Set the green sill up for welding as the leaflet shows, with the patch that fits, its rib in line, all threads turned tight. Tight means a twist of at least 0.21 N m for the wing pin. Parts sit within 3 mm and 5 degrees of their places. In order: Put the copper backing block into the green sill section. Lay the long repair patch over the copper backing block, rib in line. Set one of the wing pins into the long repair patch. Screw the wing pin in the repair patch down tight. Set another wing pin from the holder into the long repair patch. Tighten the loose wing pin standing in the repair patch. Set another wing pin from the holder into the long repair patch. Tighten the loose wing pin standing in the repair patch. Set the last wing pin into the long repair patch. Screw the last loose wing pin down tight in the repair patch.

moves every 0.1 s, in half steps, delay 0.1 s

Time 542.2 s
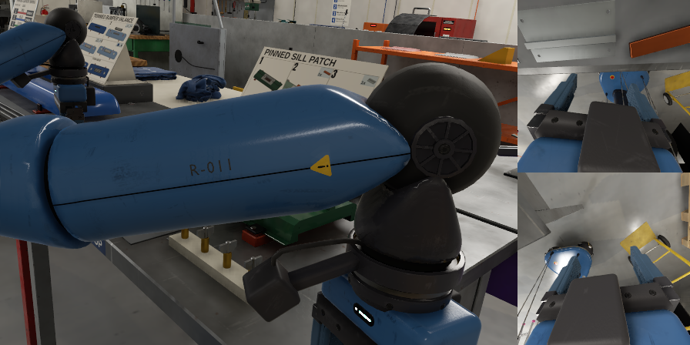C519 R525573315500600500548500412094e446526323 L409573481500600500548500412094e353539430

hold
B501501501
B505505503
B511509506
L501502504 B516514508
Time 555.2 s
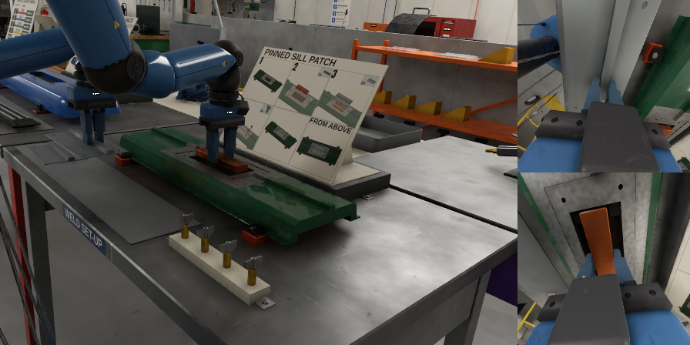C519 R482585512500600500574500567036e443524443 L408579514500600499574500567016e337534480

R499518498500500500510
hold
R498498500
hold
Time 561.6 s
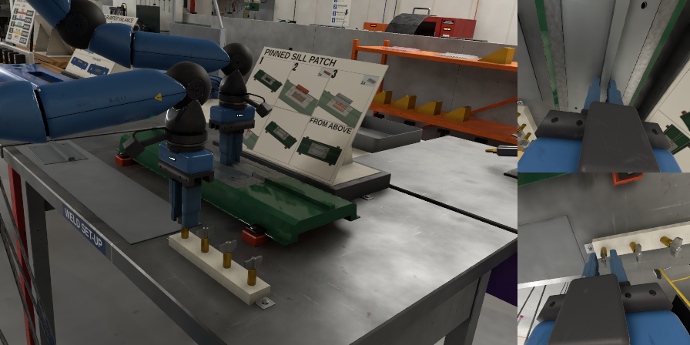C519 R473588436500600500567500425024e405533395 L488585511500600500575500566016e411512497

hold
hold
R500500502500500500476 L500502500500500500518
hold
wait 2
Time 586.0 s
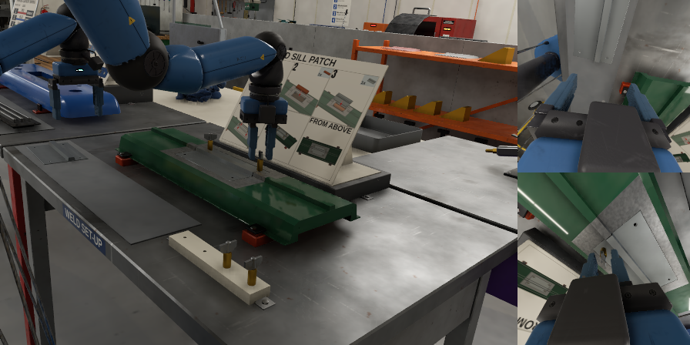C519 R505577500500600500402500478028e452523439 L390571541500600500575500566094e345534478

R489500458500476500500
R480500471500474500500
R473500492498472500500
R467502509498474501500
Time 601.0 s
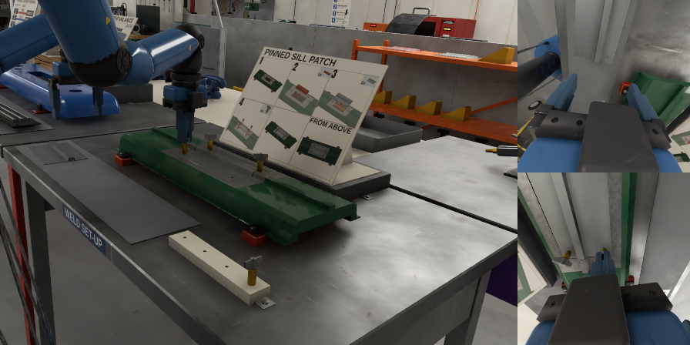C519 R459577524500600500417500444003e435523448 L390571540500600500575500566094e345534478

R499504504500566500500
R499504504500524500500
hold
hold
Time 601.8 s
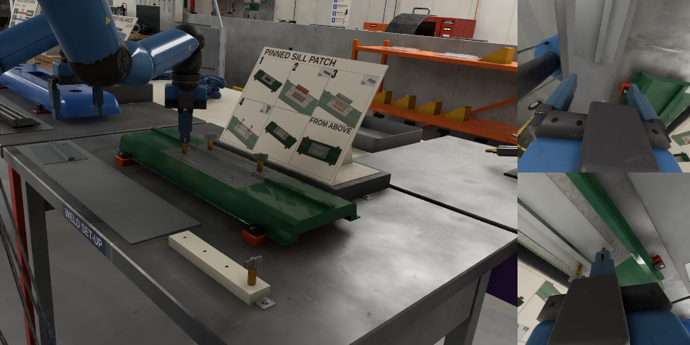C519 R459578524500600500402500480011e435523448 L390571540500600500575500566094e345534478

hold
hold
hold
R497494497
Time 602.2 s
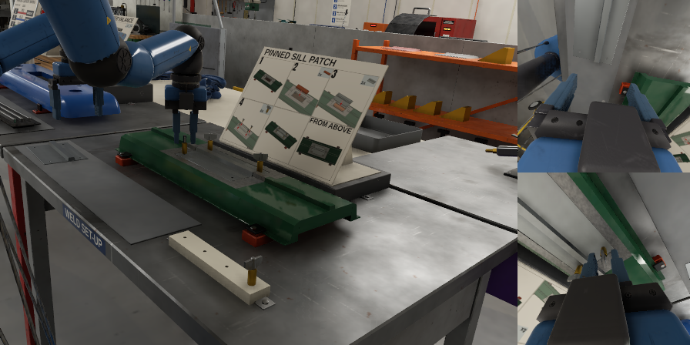C519 R459578525500600500402500480028e435523448 L390571541500600500575500566094e345534478

R497492485500494500500
R498496465500484500500
R494500457500476500500
R485502466500474500500
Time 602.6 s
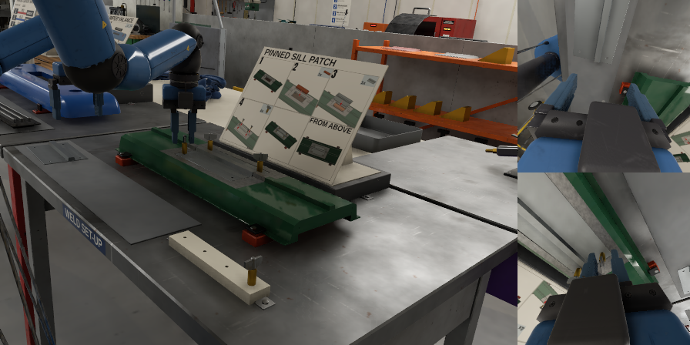C519 R459577520500600500404500472028e434525445 L390571541500600500575500566094e345534478

R477500482500474500500
R470500497498474501500
R467500517500474500500
R468500532500472500500
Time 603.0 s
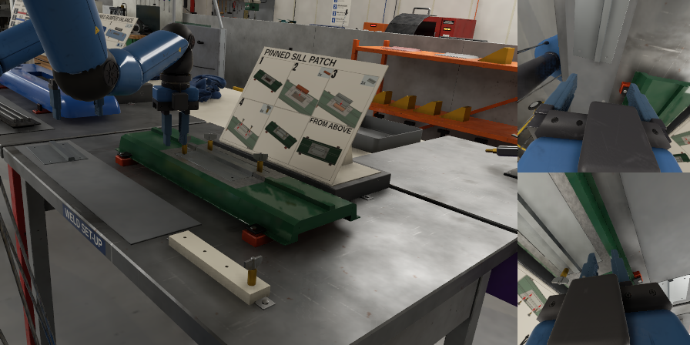C519 R454577517500600500411500454028e432527440 L390571540500600500575500566094e345534478

R476500540500472502500
R492500541500474500500
R507500530500474500500
R522500520500474500500
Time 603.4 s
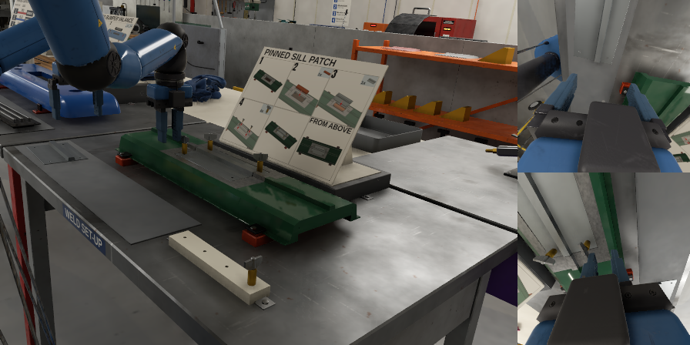C519 R450578525500600500422500437028e431524447 L390571541500600500575500566094e345534478

R534498504502474500500
R544498490502474500500
R545500476500474500500
R541500464500474500500
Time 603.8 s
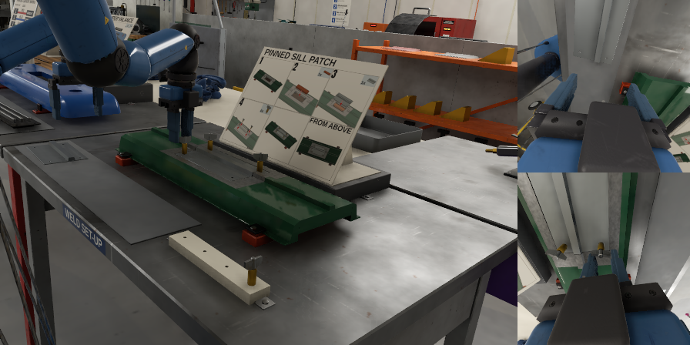C519 R458577525500600500437500422028e434523449 L390571541500600500575500566094e345534478

R528500459500474500500
R511502462500474500500
R495500470500474498500
R478500478498476500500
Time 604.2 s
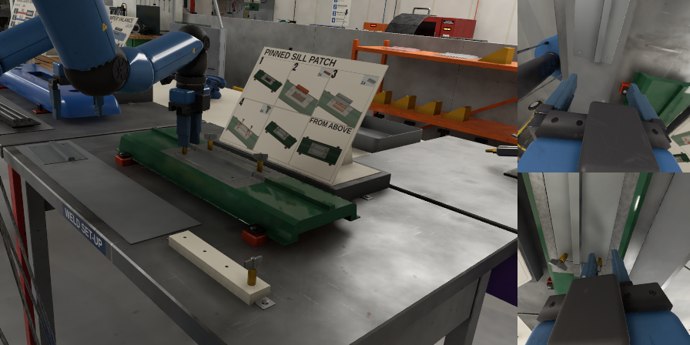C519 R463577517500600501454500411028e435526443 L390571541500600500575500566094e345534478

R463500489498476500500
R456500504500474500500
R458502515500472502500
R467500525500472500500
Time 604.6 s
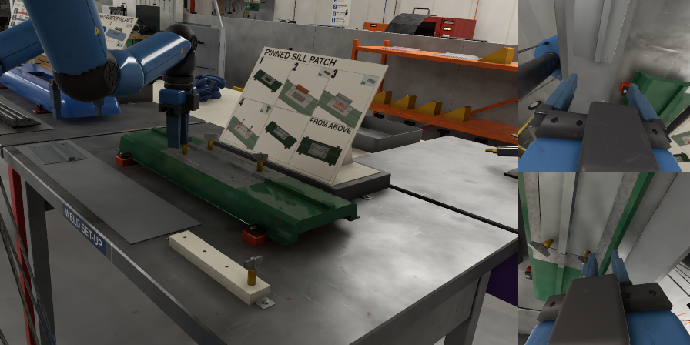C519 R454578516500600500474500403028e432527440 L390571540500600500575500566094e345534478

R485500529500474500500
R503500530500474500500
R523500526500474500500
R541498520500474500500
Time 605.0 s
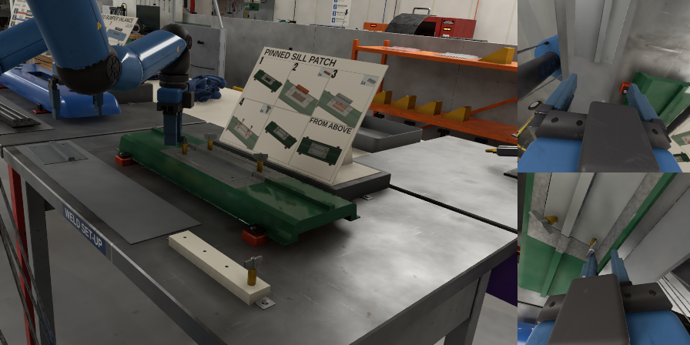C519 R453578521500600500491500400027e432525444 L390571540500600500575500566094e345534478

R549498509500474500500
R555498501502474500500
R546500488502474500500
R533500481500474500500
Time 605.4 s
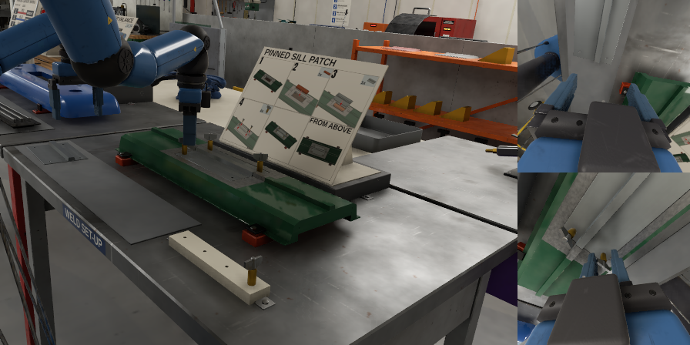C519 R465578523500600500514500401028e437523448 L390571541500600500575500566094e345534478

R515500473500474500500
R495500470500476498500
R476500470500476498500
R465500473498474500500
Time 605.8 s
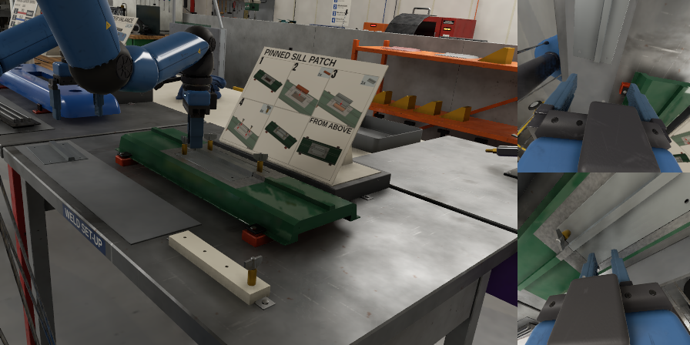C519 R466578518500600501530500405028e437525444 L390571541500600500575500566094e345534478

R459502484498472501500
R457502498500472502500
R470500514500474500500
R484500525500474500500
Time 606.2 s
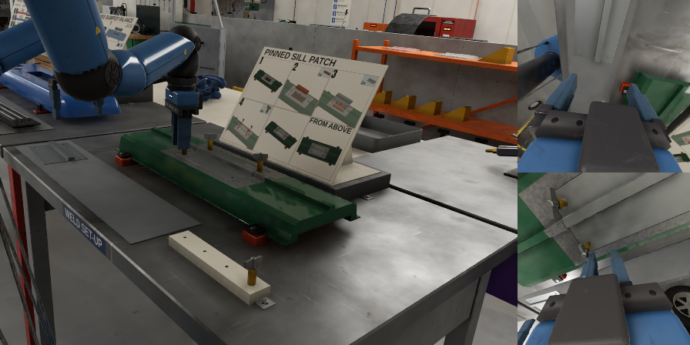C519 R458578515500600500549500413027e433527440 L390571540500600500575500566094e345534478

R502500533500474500500
R522498536500474500500
R524498530500460500500
R511498525502434500500
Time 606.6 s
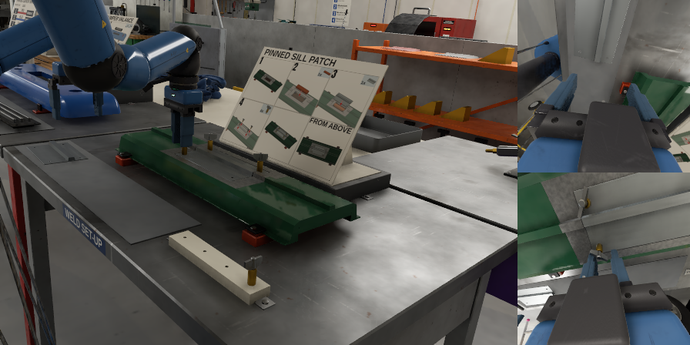C519 R459578522500600500567500425028e434524445 L390571540500600500575500566094e345534478

R499500512500436500472
R497500503500466500500
hold
hold
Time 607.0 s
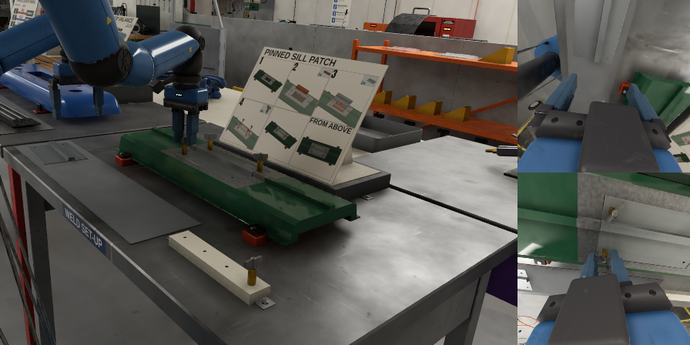C519 R460578524500600499588500453028e435523448 L390571541500600500575500566094e345534478

R500498500
hold
hold
hold
R500500502500524500500
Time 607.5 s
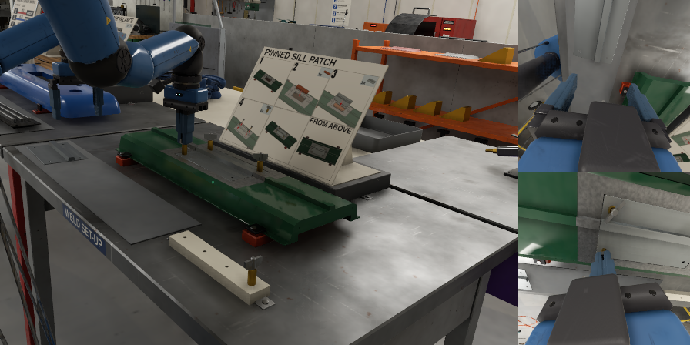C519 R460578524500600500588500453003e435523448 L390571540500600500575500566094e345534478

R500500502500564500500
R500500502500592500500
R500500502500602500500
R500500502500592500500
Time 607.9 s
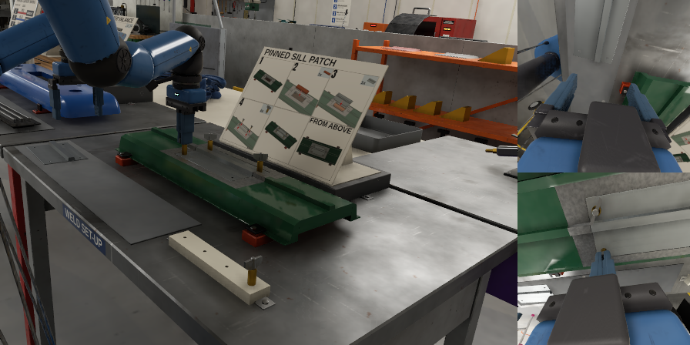C519 R460578524500600500555500416003e435523448 L390571540500600500575500566094e345534478

R500500502500572500500
R499500504500548500500
R499500504500524500500
hold
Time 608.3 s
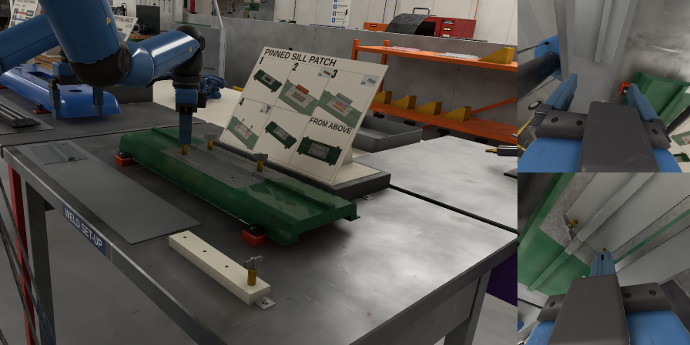C519 R460578524500600499514499401003e435523448 L390571540500600500575500566094e345534478

hold
R499500504502504500521
hold
hold
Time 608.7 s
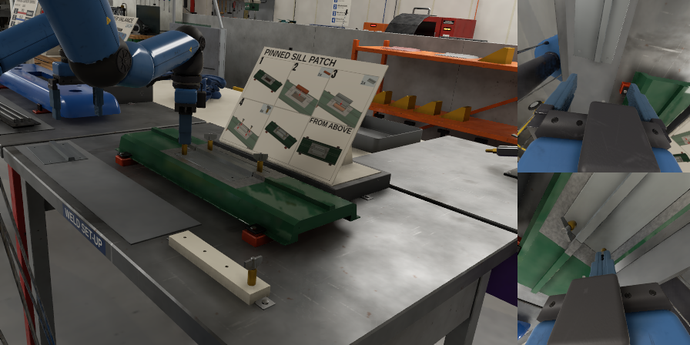C519 R460578524500600500513500401003e435523448 L390571540500600500575500566094e345534478

hold
hold
hold
R500494498
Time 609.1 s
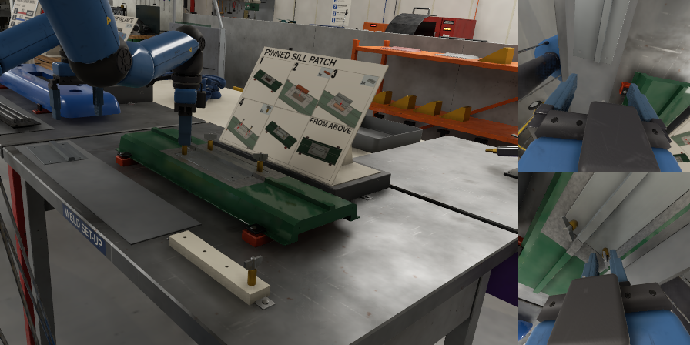C519 R459578525500600500511500401024e435523448 L390571541500600500575500566094e345534478

R499478498
R501462494
R509454471500496500500
R520456443498492500500
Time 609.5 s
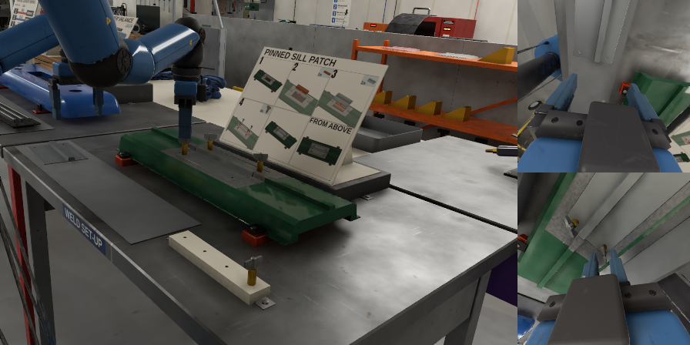C519 R460572523500600500511501401024e435523448 L390571541500600500575500566094e345534478

R530476415498488500500
R539496396500484500500
R541504386500484500500
R541504384498484500500
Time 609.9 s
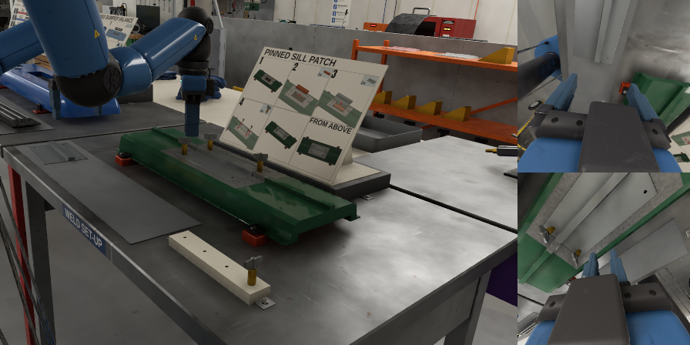C519 R467568504500600501521501402024e435529436 L390571541500600500575500566094e345534478

R540504384498484500500
R539506388498484500500
R539506388498482500500
R541504386498482500500
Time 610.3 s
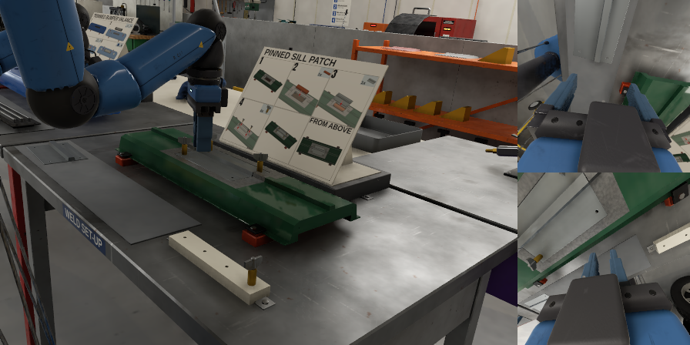C519 R477569477500600501535501406024e430534416 L390571541500600500575500566094e345534478

R541504384498484500500
R541504386498484500500
R539506386498484500500
R539506386498484500500
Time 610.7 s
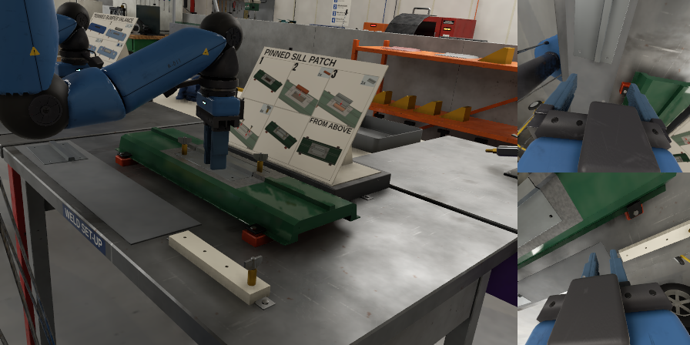C519 R486570452499600501546501411024e424535407 L390571540500600500575500566094e345534478

R541504386498484500500
R541504388498482500500
R541504386499482498500
R541504386499484498500
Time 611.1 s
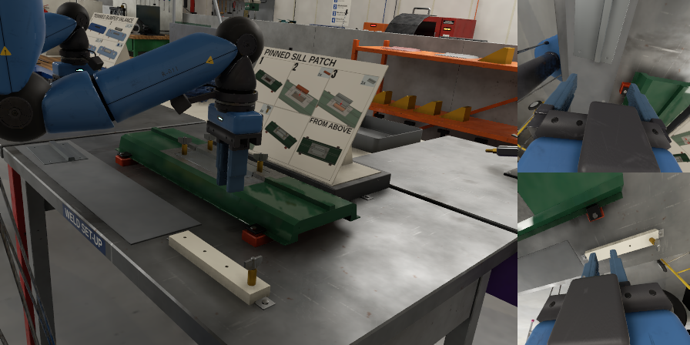C519 R493570431499600501555501417024e422535405 L390571541500600500575500566094e345534478

R541506386498484500500
R538512392498484500500
R530532417498488500500
R519550445496492499500
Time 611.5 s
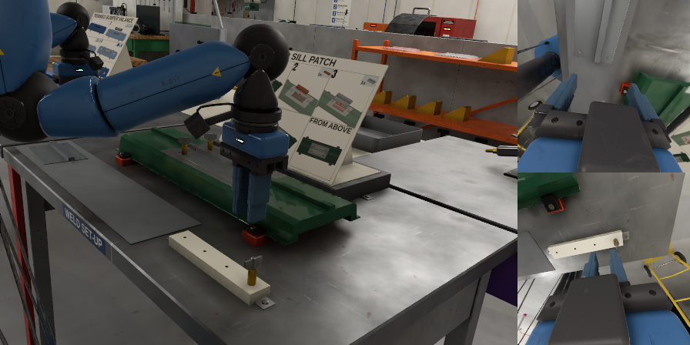C519 R502574406500600501565501424024e425535405 L390571540500600500575500566094e345534478

R509550471
R502540490
R500522498
hold
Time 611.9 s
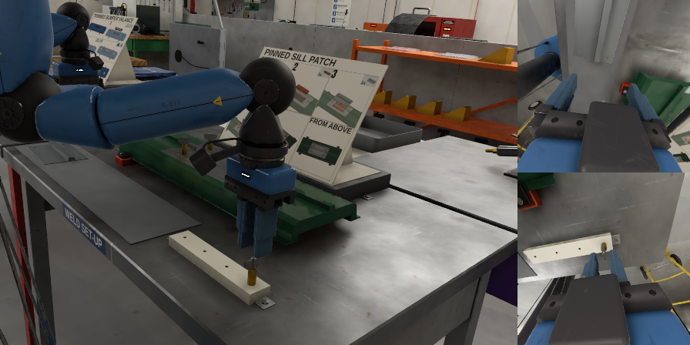C519 R503582402500600500566500425024e425535405 L390571540500600500575500566094e345534478

hold
R500500500
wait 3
R500514500
R500526500
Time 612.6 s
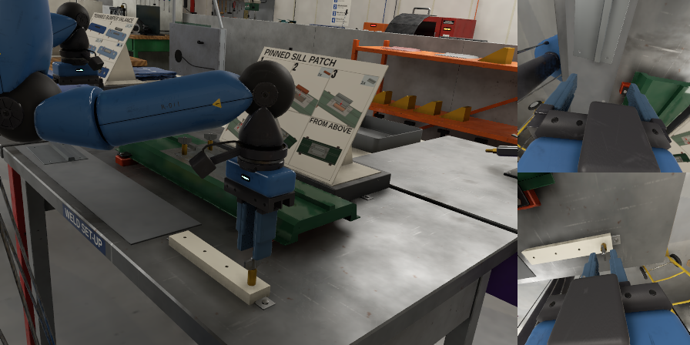C519 R504583402500600500566500425024e424535405 L390571540500600500575500566094e345534478

R500528500
R500524500500500500476
hold
R500504500
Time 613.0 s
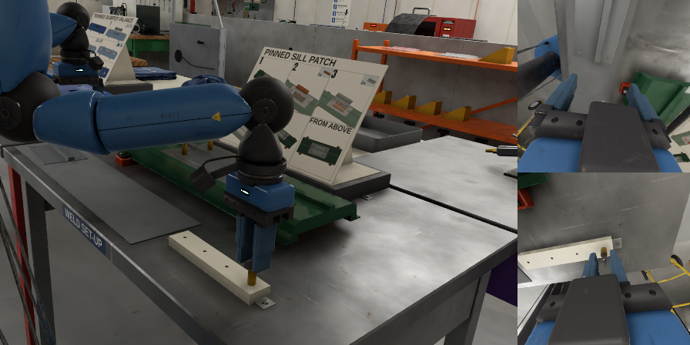C519 R504589402500600500566500425024e424535405 L390571540500600500575500566094e345534478

hold
hold
hold
hold
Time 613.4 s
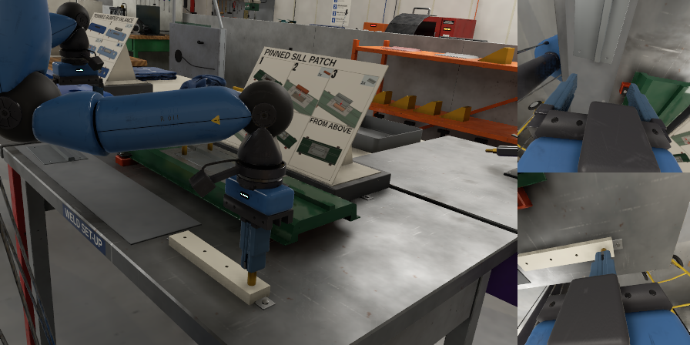C519 R504589402500600500566500425003e424535405 L390571540500600500575500566094e345534478

hold
R500476500
R500450500
R498428508
R497418522
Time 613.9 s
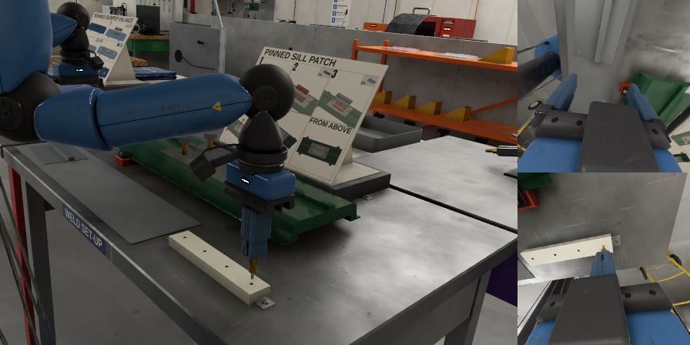C519 R504582402500600500566500425003e424535405 L390571540500600500575500566094e345534478

R492436560
R486464595
R483484617
R483494625
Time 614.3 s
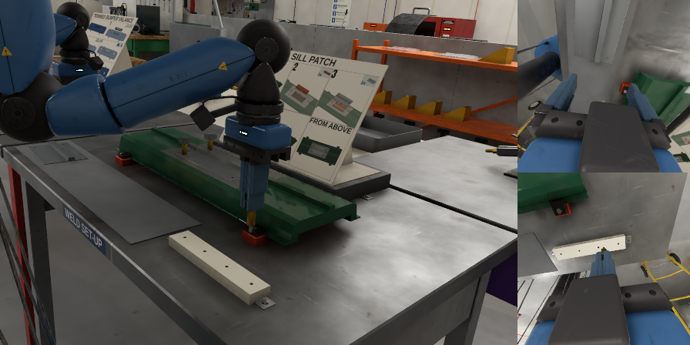C519 R501570418500600499566499425003e426535405 L390571540500600500575500566094e345534478

R482500627
R480502629
R480500629
R481500627
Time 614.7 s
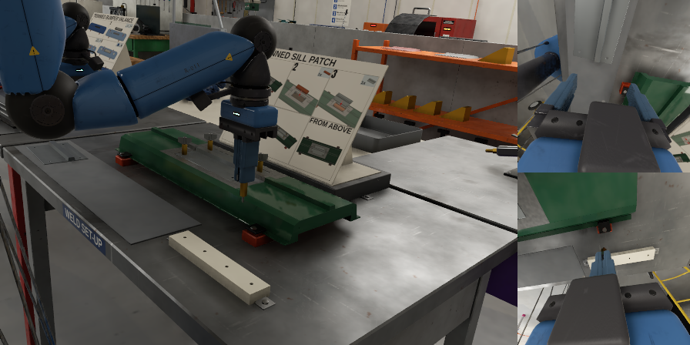C519 R497570445500600499567499425003e429535409 L390571540500600500575500566094e345534478

R482500627
R482500627
R481500625
R483502615
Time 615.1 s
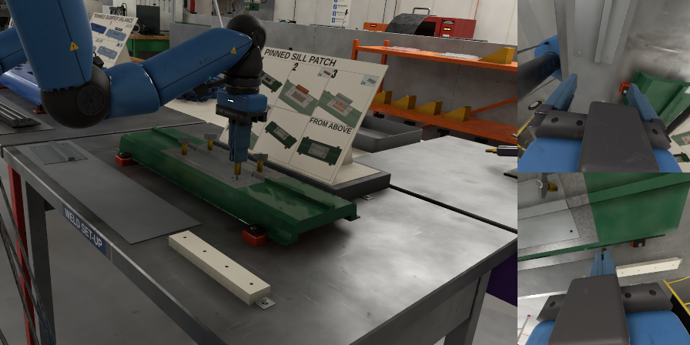C519 R493570473500600499567499425003e437533419 L390571540500600500575500566094e345534478

R487508583
R493512548
R497510520
R499504506
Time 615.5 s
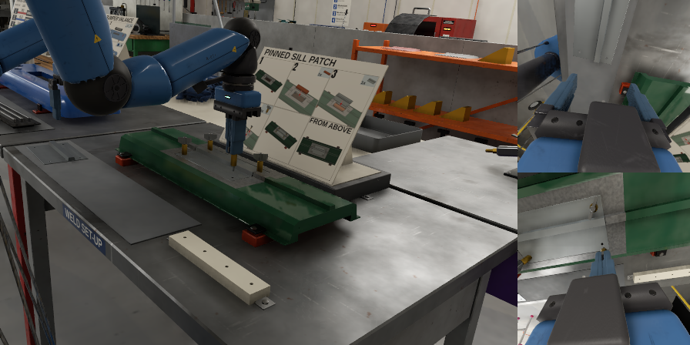C519 R491572488500600499567500425003e441530429 L390571541500600500575500566094e345534478

hold
hold
hold
hold
